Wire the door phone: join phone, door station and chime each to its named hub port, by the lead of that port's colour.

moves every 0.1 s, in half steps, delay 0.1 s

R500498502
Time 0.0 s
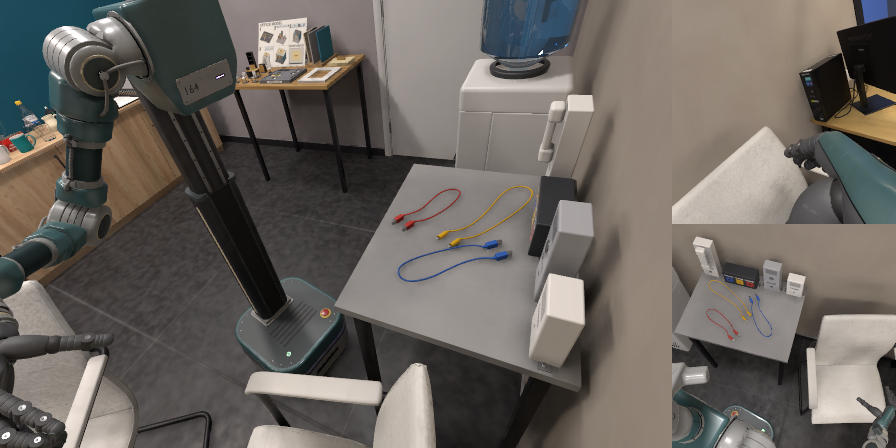C540 R403588296586550505511491401096t515488623i521606624m504606625r487607622l472604602e338594394

R500504502
R500516502e500518498
R502534504e500536498
R502548504e500546500
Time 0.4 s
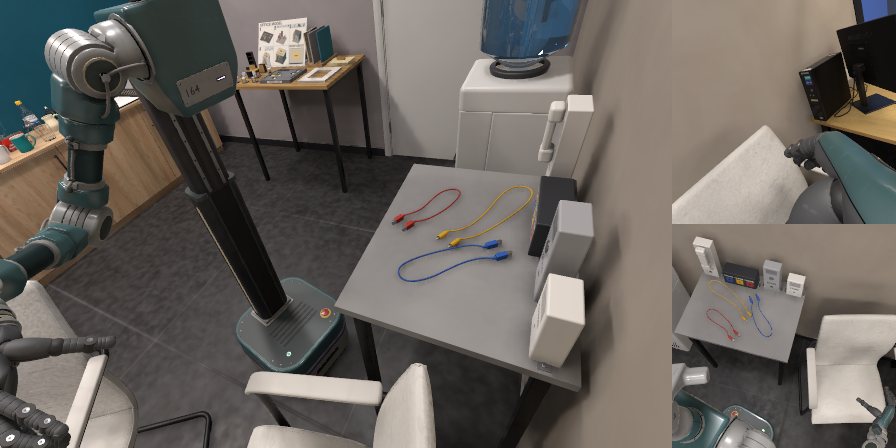C540 R403591296586550505511491401096t515488623i521606624m504606625r487607622l472604602e338595394

R500554502e502546502
R500550502e502544500
R500542502e502542498
R500536502e500540498
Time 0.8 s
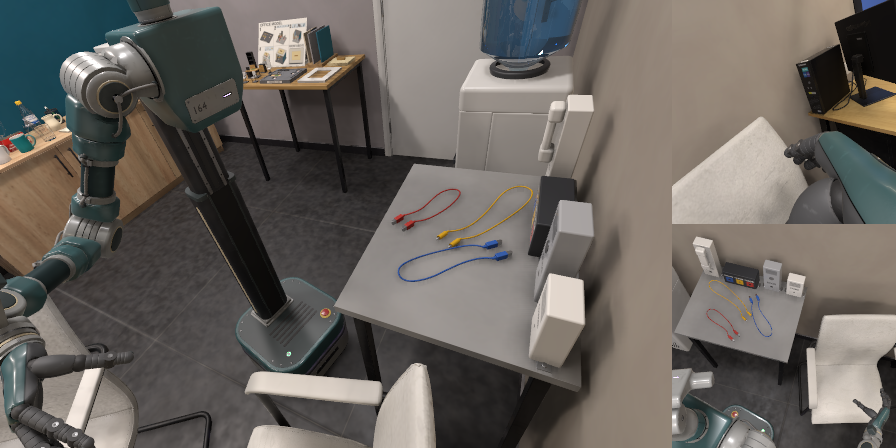C540 R403602296586550505511491401096t515488623i521606624m504606625r487607622l472604602e338605394

R500538502e500540498
R500532502e498540496
R500518504e497530494
Re497512494
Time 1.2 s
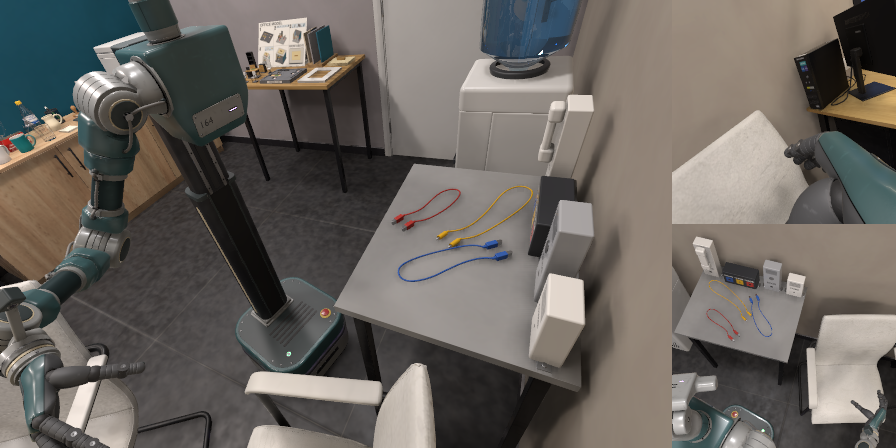C540 R403609296586550505511491401096t515488623i521606624m504606625r487607622l472604602e338613394

hold
R502498502
hold
hold
R500500502 B502503502
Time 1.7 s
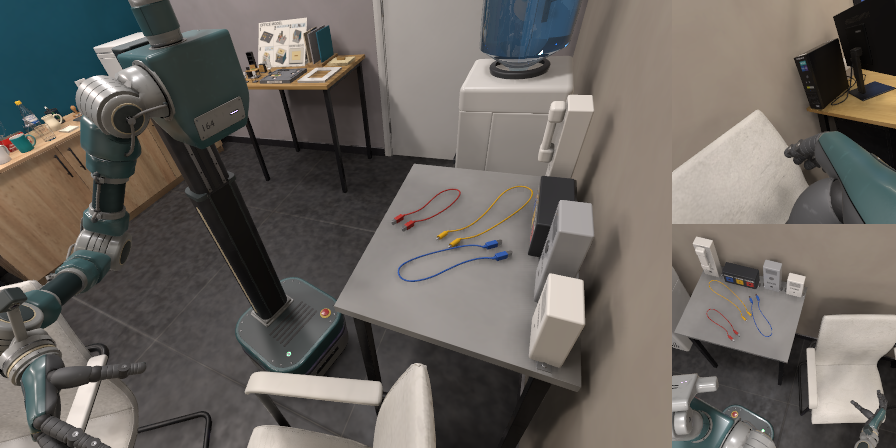C540 R403609296586550505511491401096t515488623i521606624m504606625r487607622l472604602e338615394

B505510506
B510520511
B514531517
B519540522
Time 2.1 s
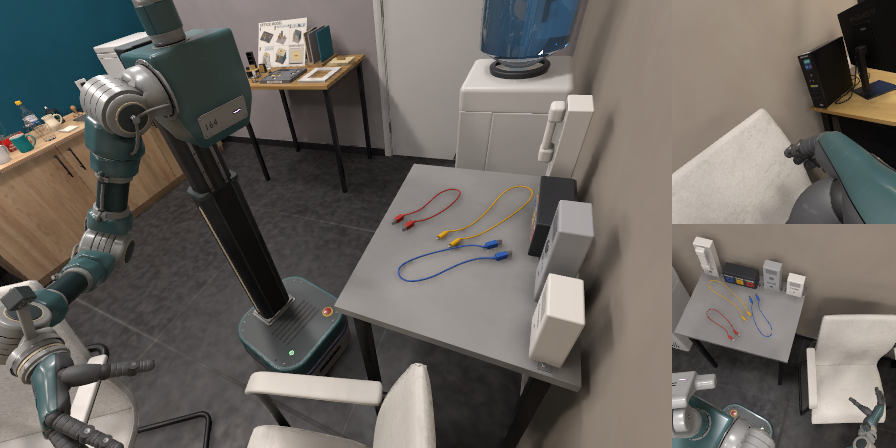C540 R409609298586550507513491401096t515488623i521606624m504606625r487607622l472604602e342615395

B522548527
B525553530
B526558533
B528561534
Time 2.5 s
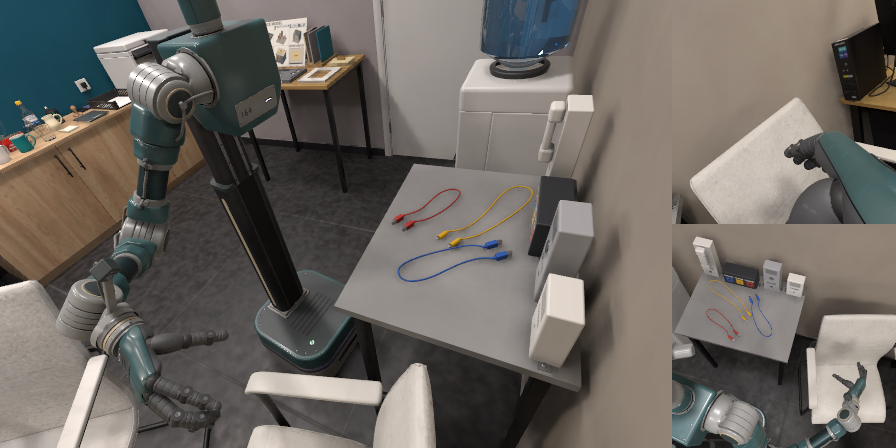C540 R440609309586550513520491402096t515488623i521606624m504606625r487607622l472604602e366615400

B529563535
B529563535
B528562535
B526558533
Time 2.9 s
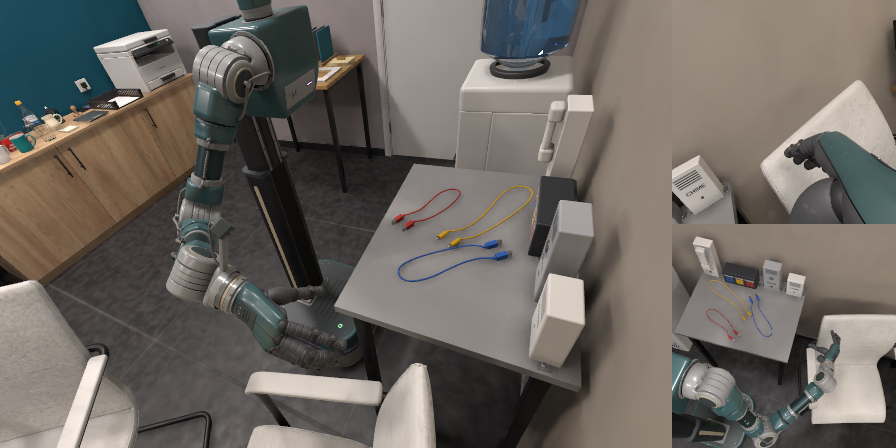C540 R481609327584550522530491405096t515488623i521606624m504606625r487607622l472604602e398615410

B524554531
B522547527
B519540523
B515532518
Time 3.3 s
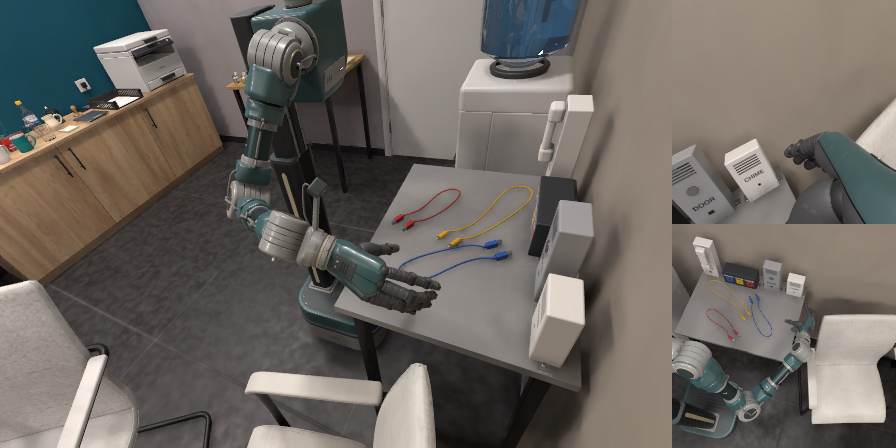C540 R515609347581550529539491408096t515488623i521606624m504606625r487607622l472604602e425615422

B511523513
B507513507
hold
hold
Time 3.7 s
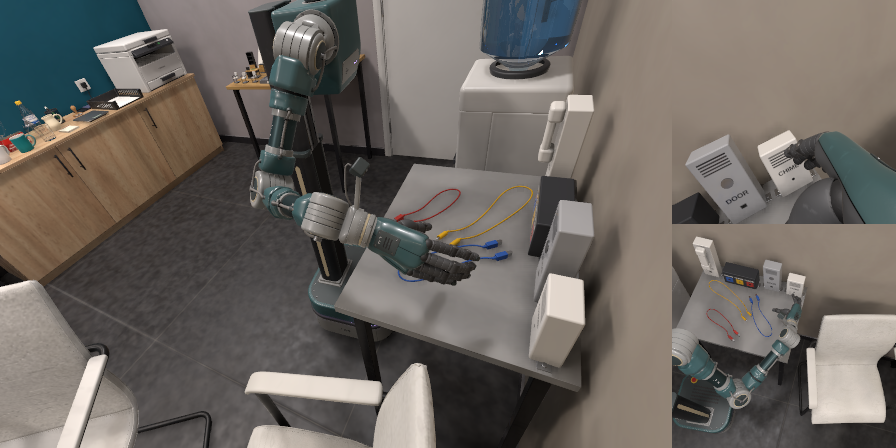C540 R530609357580550532542491410096t515488623i521606624m504606625r487607622l472604602e437615428

hold
hold
hold
hold
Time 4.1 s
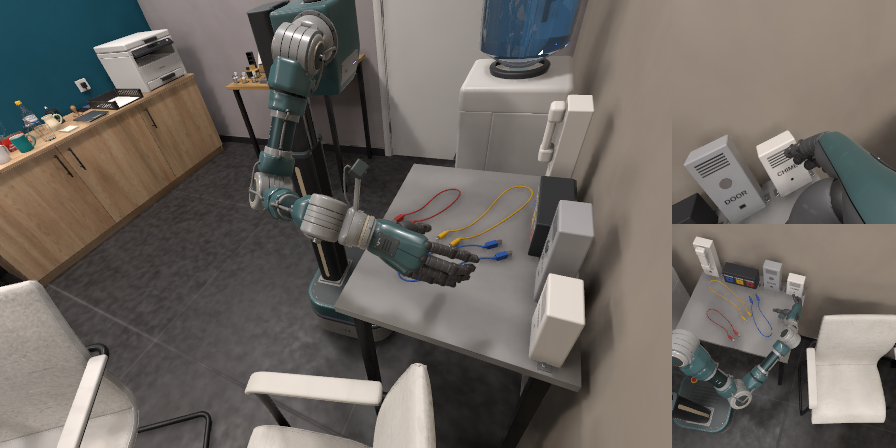C540 R530609356580550532542491410096t515488623i521606624m504606625r487607622l472604602e437615428

hold
hold
hold
E488503
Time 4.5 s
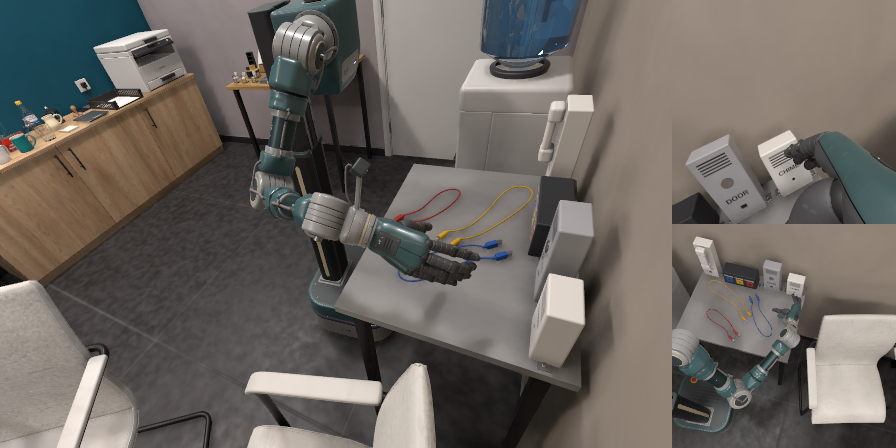C540 R530609356580550532542491410096t515488623i521606624m504606625r487607622l472604602e437615428

E464508
E431515
E399522
E372528
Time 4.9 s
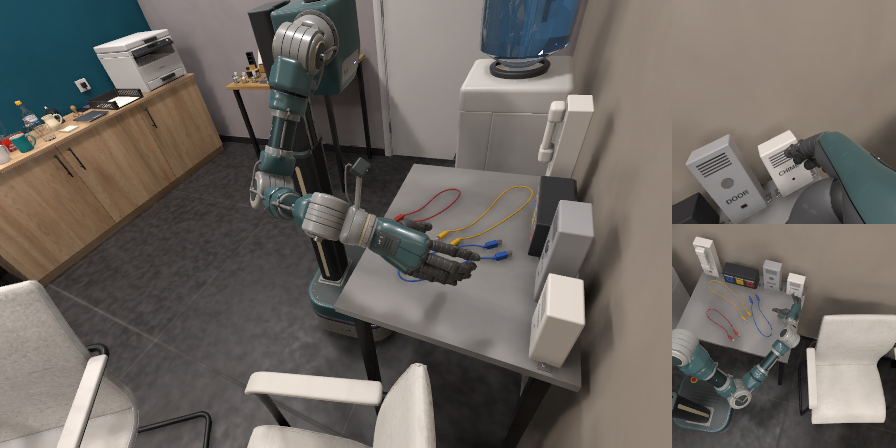C540 R530609356580550532542491410096t515488623i521606624m504606625r487607622l472604602e437615428

E355532
E350533
E357532
E376528
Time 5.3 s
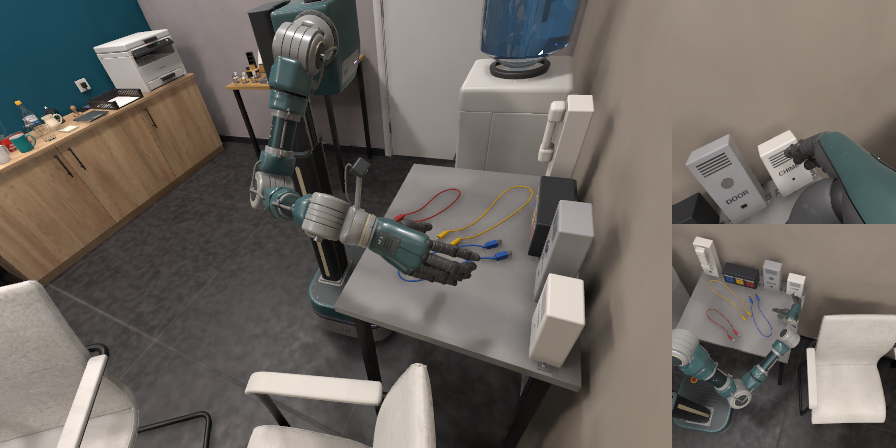C540 R530609356580550532542491410096t515488623i521606624m504606625r487607622l472604602e437615428

E405521
E441513
hold
hold
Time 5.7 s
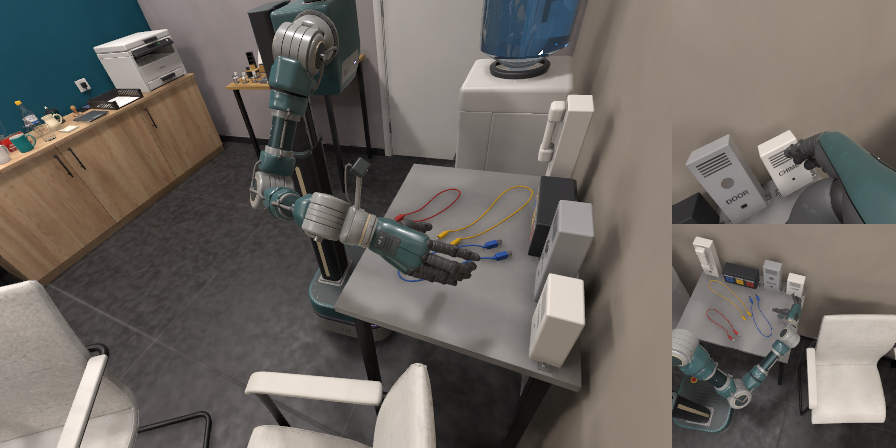C540 R530609356580550532542491410096t515488623i521606624m504606625r487607622l472604602e437615428

hold
hold
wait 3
Ri499500500m500495500r500499500
Ri497500500m500471496r500482501l500495503
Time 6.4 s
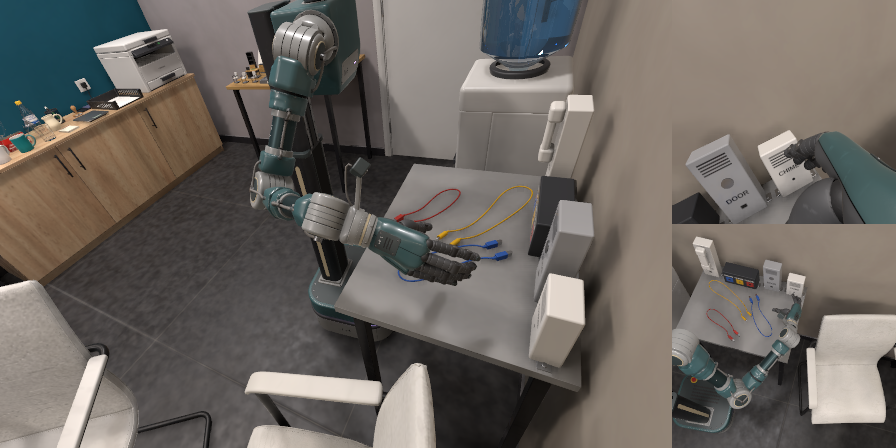C540 R530609356580550532542491410096t515488623i521606624m504606625r487607622l472604602e437615428

Ri496500500m501447477r501452490l503467506
Ri495500500m502449460r502439461l507440489
Rm502471457r502459450l507445459
Rm501491473r501485464l502474455
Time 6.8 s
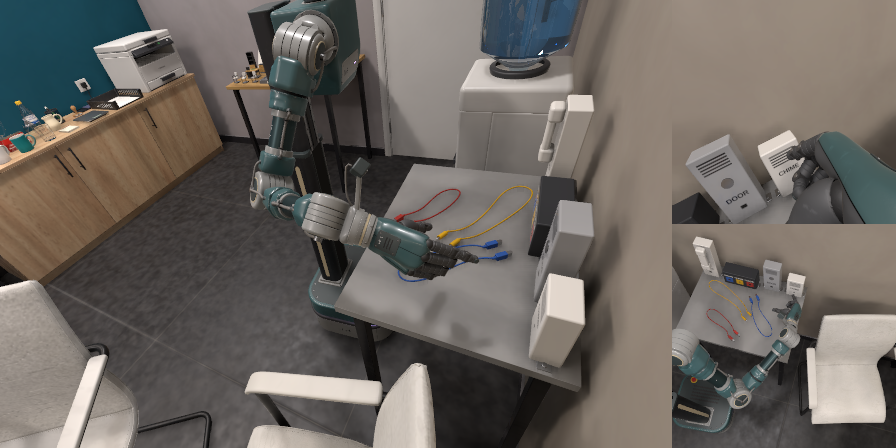C540 R530609356580550532542491410074t515488623i516605624m505548593r489545595l477552600e437615428

Rm500499490r501498482l501496474
Rm500500497l500501491
Rr500500495l501500496
Rr500500498
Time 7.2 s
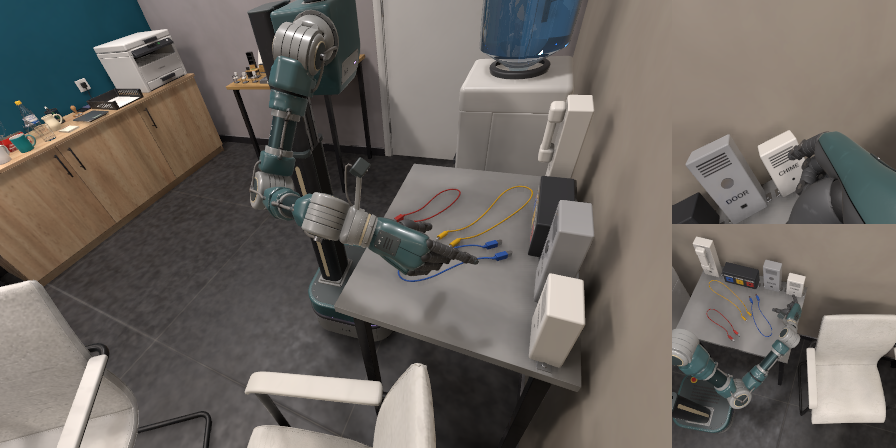C540 R530609356580550532542491410072t515488623i515605624m506544575r490540567l479539562e437615428

hold
hold
R514520512504502508500t500504501i500490502
R527544521511506515500t500510502i500484502
R539566535514508525500t500512501i500485501
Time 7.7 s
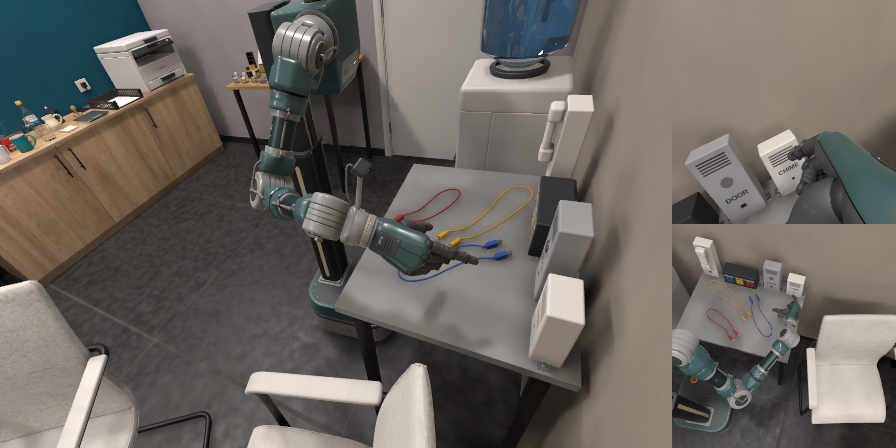C540 R531611357579551533542493409070t515489623i515602624m506544575r490540566l479539560e437615428

R545578544517512529500t500513500i500489500
R547582552514516532500t500510500i500489500
R546580559510518531500t500511500i500489500
R545574568503518531500t500511500i500489500e547534545
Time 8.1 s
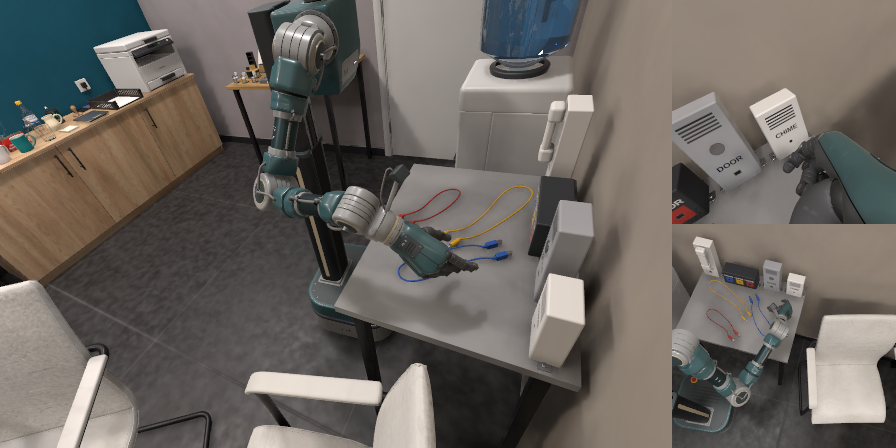C540 R539627365571562533534511407044t515505625i515584626m506544575r490540566l479539560e440617430

R548566575498520528500t500510500i500488500e555538561
R552552583491522520500t500509500i500494500e552536575
R553540588484520513500t500509500i500494500e532524569
R548522582479514505500t500510500e510512548
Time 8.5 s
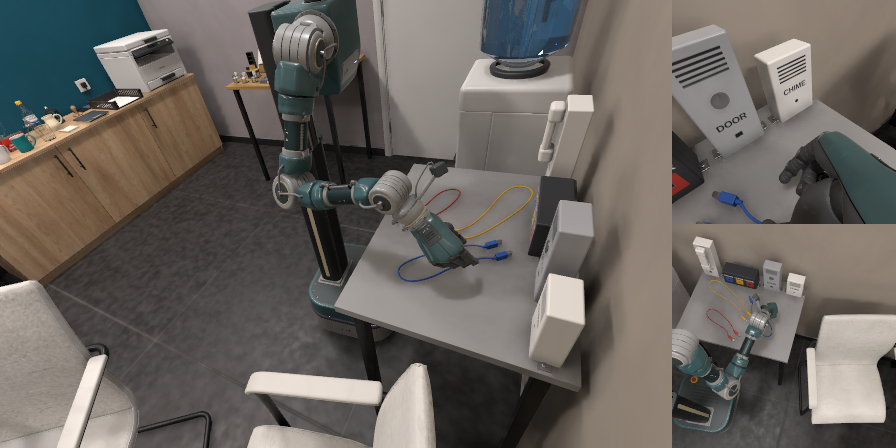C540 R550642380562575523518515403025t515517625i515570626m506544574r490540566l479539560e450625442

R540510569480510498500t500509498i501486497m500500499r500501499l500500499e497504529
R529504552485506494500t500501500i500499500m500499500r500501500e494500513
R521500537489504495500t500501500m500500501e492498501
R509498519m500500501
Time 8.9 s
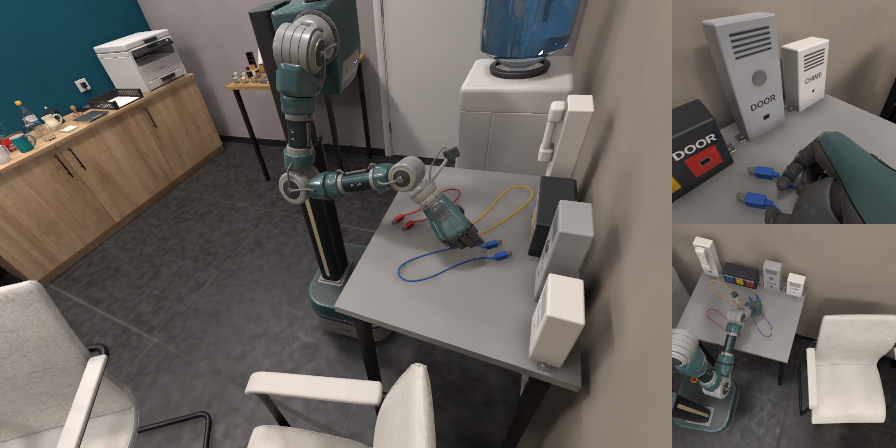C540 R559645394563577508510502400011t515527624i516561624m506543574r490540565l479539559e451626450

R503498507t500501500
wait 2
R499500502
hold
R498500503
hold
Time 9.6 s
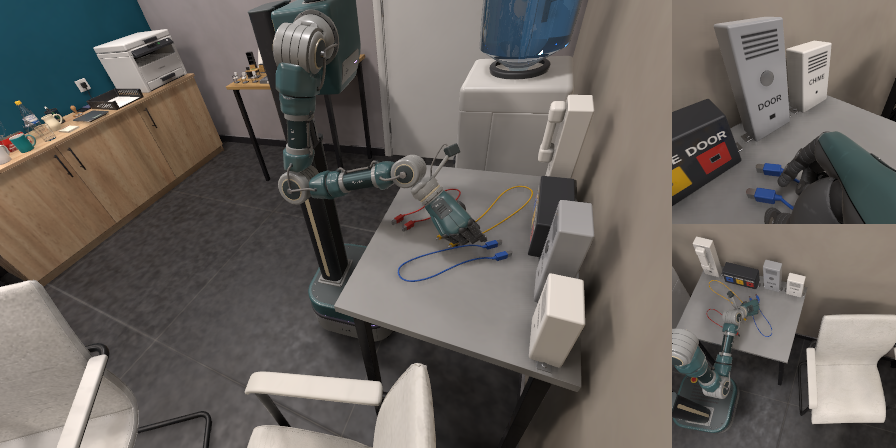C540 R560645396564577505509500400014t515527624i515567626m506544575r490541566l479539559e451626450

hold
hold
R517506493500492500500
R536514484500484500500
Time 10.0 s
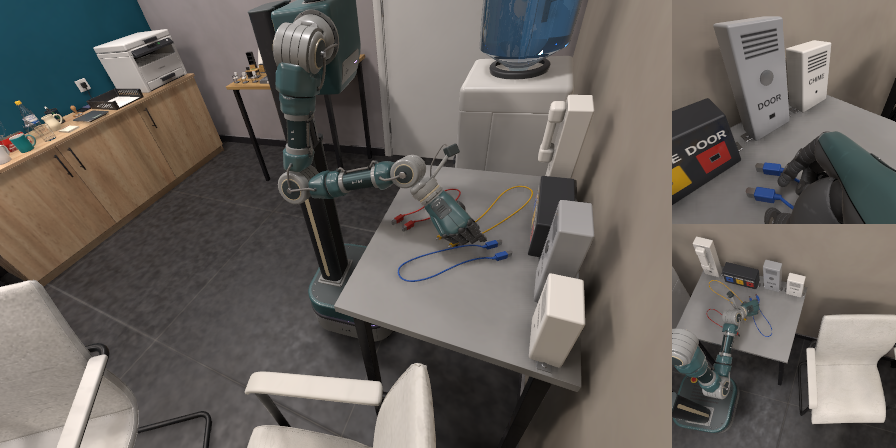C540 R560645397564577506509500400014t515527624i515567626m506544575r490541566l479539559e451626450

R533524481500484500500
R519530491500488500500
R507528500
R500518503
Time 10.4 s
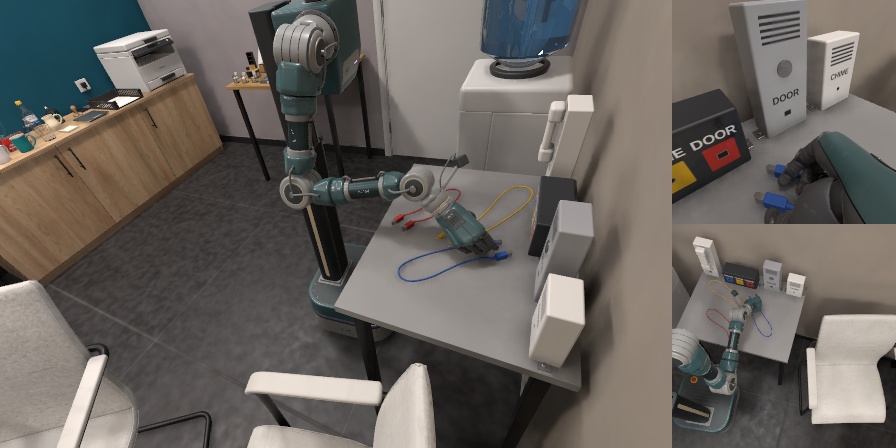C540 R566651393563577512519500402014t515527624i515567626m506544575r490541566l479539559e453625443

R500510503
R499504502
R499498502500498500500
hold
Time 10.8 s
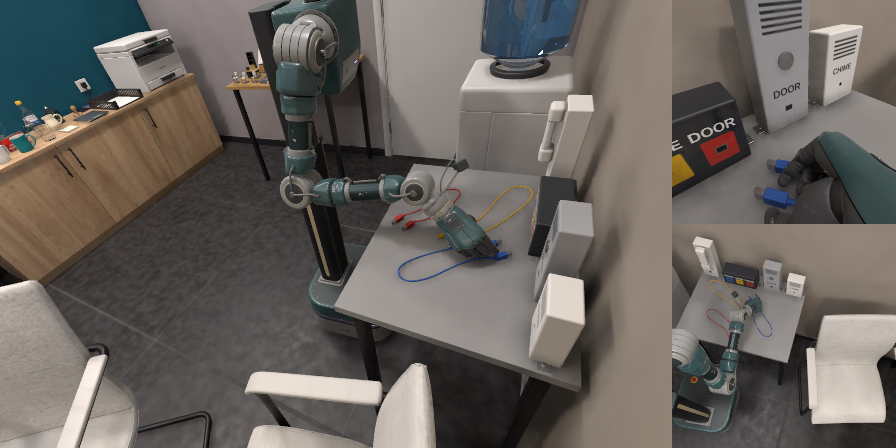C540 R566653394563577513519500402014t515527624i515567626m506544575r490541566l479539559e453625443

R499498502
hold
R499502502
R499506502
R499510502
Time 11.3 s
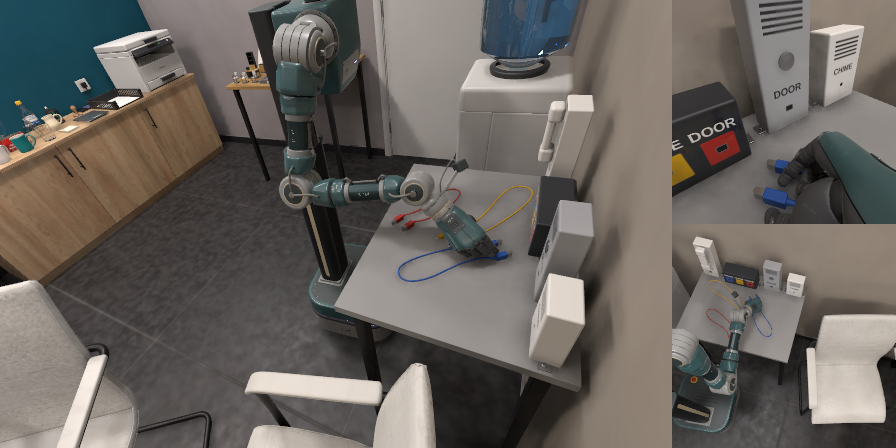C540 R566653393563577513520500402014t515527624i515567626m506544575r490541566l479539559e453625442

R499498502
Rt499500500
Ri499500499
hold
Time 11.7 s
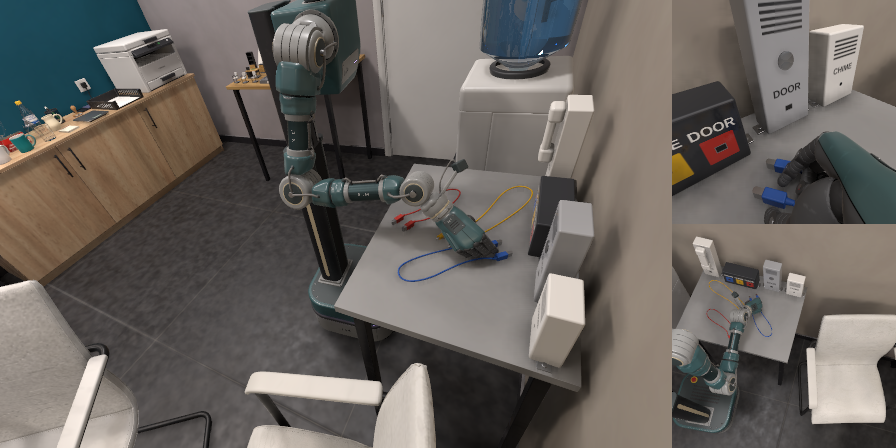C540 R566653393563577513520500402013t515527624i515567626m506544575r490541566l479539559e453625442

hold
hold
R499496502t500503500i500499501
Rt500505500i500497501
R500496500i500496500
